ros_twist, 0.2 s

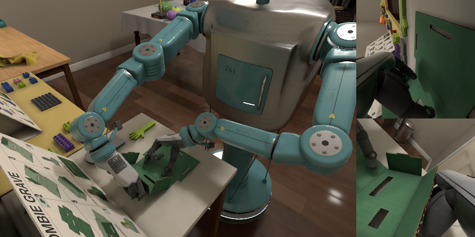R 635 -56 794, 0 -2 -100, -1 100 -2, 28, tips 16 17 106, 16 77 107, 6 44 75. L 520 -72 782, 73 0 -68, 0 100 0, 43, tips 16 -7 124, 15 -87 126, 6 -44 74. Base. Camera 805 279 1337, -59 -52 -62, -66 76 -1

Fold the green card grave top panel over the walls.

right_twist: {linear: {x: 0.000, y: 0.000, z: 0.000}, angular: {x: 0.00, y: 0.00, z: 0.00}}
right_gripper: {position: 0.028}
right_thumb: {thumb_x: 0.000, thumb_y: 0.000, thumb_z: 0.000}
right_index: {index_x: 0.000, index_y: 0.000, index_z: 0.000}
right_middle: {middle_x: 0.000, middle_y: 0.000, middle_z: 0.000}
left_twist: {linear: {x: -0.240, y: 0.021, z: 0.017}, angular: {x: 0.00, y: 0.00, z: 0.00}}
left_gripper: {position: 0.044}
left_thumb: {thumb_x: 0.000, thumb_y: 0.000, thumb_z: 0.000}
left_index: {index_x: 0.000, index_y: 0.000, index_z: 0.000}
left_middle: {middle_x: 0.000, middle_y: 0.000, middle_z: 0.000}
cmd_vel: {linear: {x: 0.000, y: 0.000}, angular: {z: 0.00}}
